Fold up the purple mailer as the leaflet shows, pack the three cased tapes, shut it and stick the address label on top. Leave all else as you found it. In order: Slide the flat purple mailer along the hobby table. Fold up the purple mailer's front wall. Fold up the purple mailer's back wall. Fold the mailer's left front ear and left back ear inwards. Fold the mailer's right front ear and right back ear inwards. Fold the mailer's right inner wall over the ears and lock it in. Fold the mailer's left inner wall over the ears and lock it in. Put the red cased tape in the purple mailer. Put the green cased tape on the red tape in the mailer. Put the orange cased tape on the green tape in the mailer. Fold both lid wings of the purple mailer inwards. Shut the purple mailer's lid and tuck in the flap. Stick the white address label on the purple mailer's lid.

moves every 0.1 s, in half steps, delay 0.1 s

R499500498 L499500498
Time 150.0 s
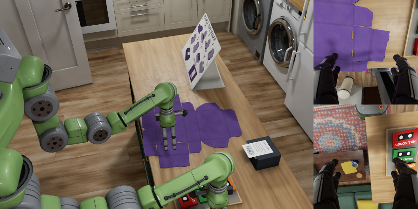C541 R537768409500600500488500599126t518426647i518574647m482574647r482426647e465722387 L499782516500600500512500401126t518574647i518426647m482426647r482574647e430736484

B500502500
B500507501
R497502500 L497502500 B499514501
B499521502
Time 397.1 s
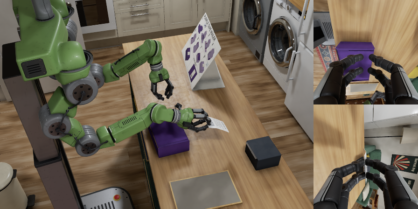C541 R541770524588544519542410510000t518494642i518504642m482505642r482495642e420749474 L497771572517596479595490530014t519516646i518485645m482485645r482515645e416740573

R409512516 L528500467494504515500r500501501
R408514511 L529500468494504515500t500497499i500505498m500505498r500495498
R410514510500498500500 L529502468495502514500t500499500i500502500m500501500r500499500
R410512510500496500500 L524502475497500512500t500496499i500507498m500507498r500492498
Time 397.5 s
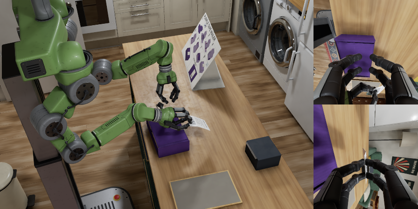C541 R518772529587544522543410511000t518494642i518504642m482505642r482495642e406746461 L504771564504597474596504528014t519515646i518485645m482485645r482514646e430733572

R410512510 L519502478497500510500t500500501i500499501m500499501r500501501
R407512510 L516500481498502507500t500497499i500505498m500505498r500494498
R410512510 L512500483499502506500t500501501i500498501m500498501r500503501
R425510507502498499500 L514502485499500506500i500498501
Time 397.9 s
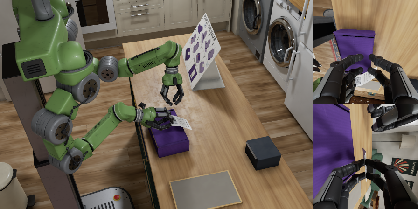C541 R498774532587544523542410511000t518494642i518504642m482505642r482495642e409743445 L507771560497596473596511527009t519513646i518488645m482488645r482511645e436729571

R445508504 L514504485498500507500
R471508502
L502502496
hold
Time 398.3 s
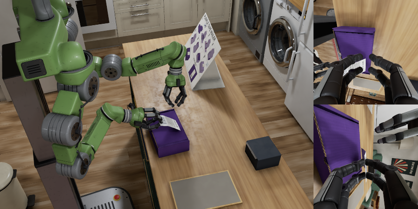C541 R490774533587543524542410511000t518494642i518504642m482505642r482495642e415742440 L509771559494596472595514526014t519515647i518485646m482485646r482514646e439727571

hold
hold
hold
R506504495 L502502496
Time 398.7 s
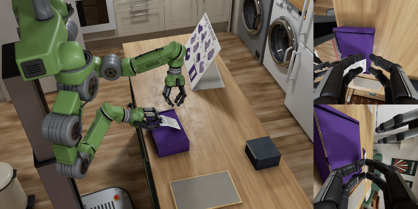C541 R490774533587543524542410511000t518494642i518504642m482505642r482495642e415742440 L508771559494596472595514527014t519515647i518485646m482485646r482515646e439727571

hold
hold
hold
R506516498
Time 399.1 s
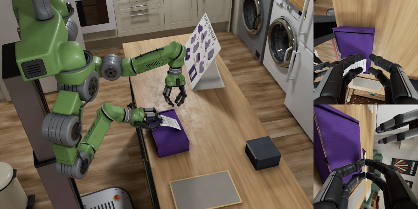C541 R490774533587543524542410511000t518494642i518504642m482505642r482495642e415742440 L509771559494596472595514526014t519515647i518485646m482485646r482515646e439727571

R507528500
R507532500
R505530496 L501504494
R501526494 L502510476
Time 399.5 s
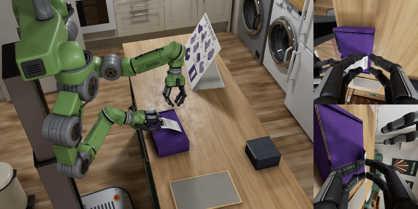C541 R491780534587543524542410511000t518494642i518504642m482505642r482495642e415744442 L509771559494596472595514527014t519515647i518485646m482485646r482515646e439727571

R498522494 L505516454
R495522494 L506520438
R495522494 L507524430
R498520494 L507526427
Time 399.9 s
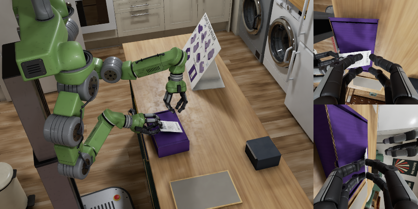C541 R490785534587543524542410511000t518494642i518504642m482505642r482495642e416745441 L510775547494596472595514526014t519515647i518485646m482485646r482515646e440729566

R498520494 L505528431499502498500
L503534448
R502506496 L498542464
L494546479
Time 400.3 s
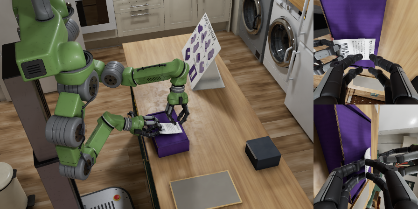C541 R489787533587543524542410511000t518494642i518504642m482505642r482495642e416745441 L510780536494596472596514525014t519515647i518485646m482485646r482515646e441731562

L493546490
L496538495
L498530497
L500524497
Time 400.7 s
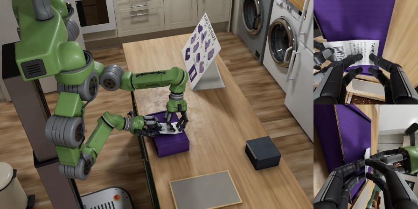C541 R489787533587543524542410511000t518494642i518504642m482505642r482495643e416745441 L509789534494596471596513525011t518513646i518485646m482485646r482515646e439736562

L498526497
L496526495t500505502
L495524496t500506503
Lt500508504
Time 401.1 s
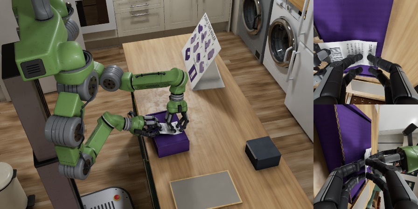C541 R489787533587543524542410511000t518494642i518504642m482505642r482495643e416745441 L510790534496596472596512526008t518510643i518485646m482485646r482515646e439736562

Lt500509505
Rt500516491i500472481m500473482r500529481 Lt501510505
Rt500512494i500477486m500479487r500523486 Lt501511505
R502500496t500508496i500484491m500485492r500516491 Lt501513506
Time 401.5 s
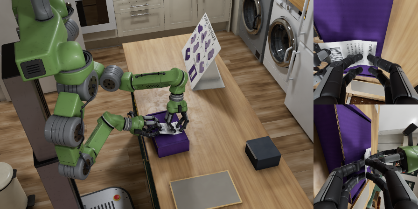C541 R489787533587543524542410511000t518494642i518504642m482505642r482495643e416745441 L510789534496596472596512526009t518510644i518485646m482485646r482515646e439736562

Rt500503499i500494498m500495498r500506498e520520520 Le483510518
R505498496t500500499i500500499m500499500r500501500 Lt500514506
Rt500499500i500501500m500501500r500499500 Lt500515506
R505498496t500499499i500501499m500501499 Lt500516506
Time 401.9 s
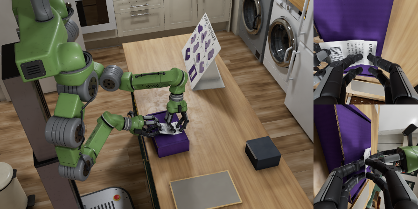C541 R489786533587543524542410511000t518492643i518506643m482507644r482493644e416746441 L510789534496596472596512526009t518511645i518485646m482485646r482515646e439736562

Rt500499499i500502500m500502499r500498499 Lt500517506
R502502496t500495500i500507501m500507501r500493500 Lt500518506
R491502492t500489502i500512503m500511503r500488502
R479500488t500487503i500512503m500511503r500486502 Lt501519506
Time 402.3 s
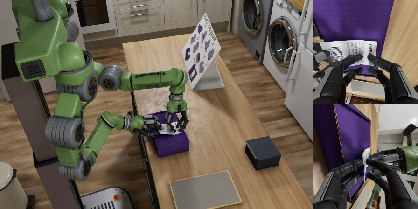C541 R488786533587543524542410511007t518487644i518509643m482510643r482487644e416746441 L510789534496596472596512526010t518511645i518485646m482485646r482515646e439736562

R469500486t500489502i500509502m500509502r500488501 L495524496498500504500t501521507
R462502483t501492500i500506501r500489500 Lt501524507
R462504479t501495500m500503501r500490501 L497522500t501525508
R464502472t500499500i500500501m500500501r500494501 Lt501524506
